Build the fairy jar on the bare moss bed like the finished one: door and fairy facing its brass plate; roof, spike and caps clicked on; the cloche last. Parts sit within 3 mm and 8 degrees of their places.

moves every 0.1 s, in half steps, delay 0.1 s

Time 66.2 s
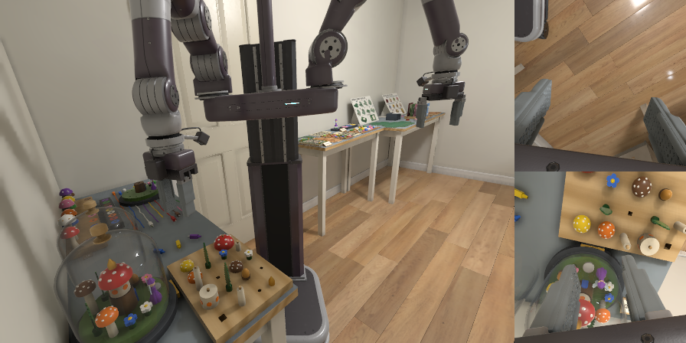C518 R456557363499600500590501457043e456435393 L645538447499600500600501491094e610420450

R549562429498478499500
R544566438498482499500
R531568456498486499500
R518566474
R507558488498496499500
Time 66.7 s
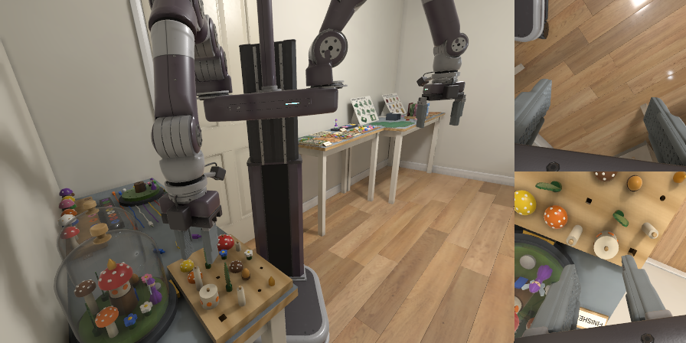C518 R468574347499600501596501472043e465456385 L645538447499600500600501491094e610420450

R502544497
R500528500
hold
hold
R498498503498500499500
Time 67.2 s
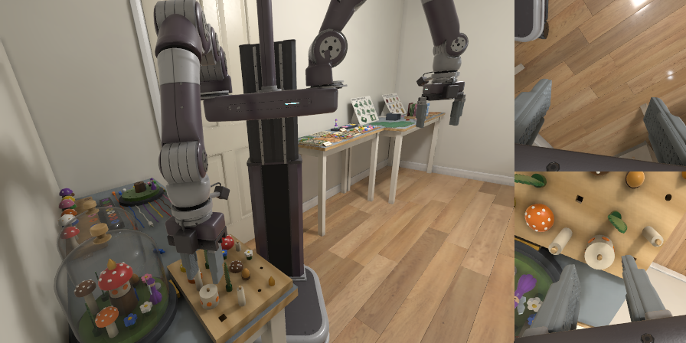C518 R469583346499600501596501473043e466467384 L645538447499600500600501491094e610420450

hold
hold
hold
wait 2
R495498504
hold
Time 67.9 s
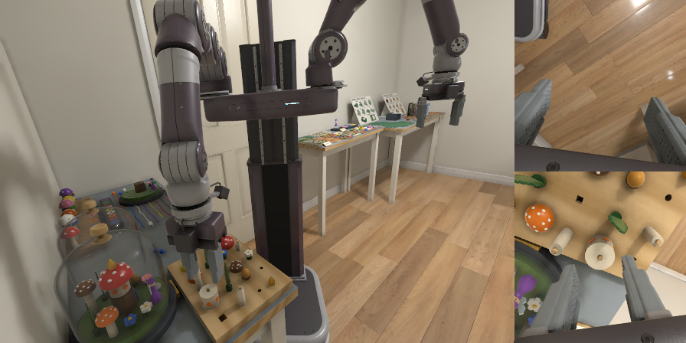C518 R469583346500600500596500473043e466466384 L645538447499600500600501491094e610420450

hold
R499502502
R500512500
R500526500
R500540500
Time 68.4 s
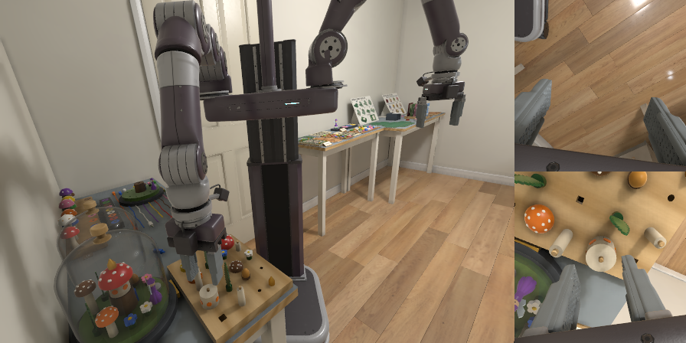C518 R468584346500600500596500473043e465467383 L645538447499600500600501491094e610420450

R499546502
R499544502
R499538502
R499528502
R499518502
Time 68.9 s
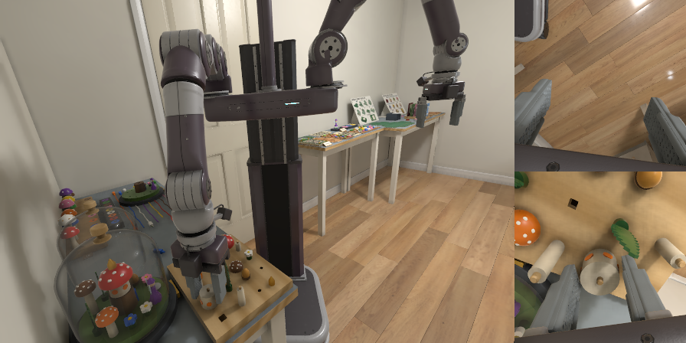C518 R469596346500600500596500473043e466479384 L645538447499600500600501491094e610420450

R499508502
hold
hold
R498498503500500500493
hold
hold
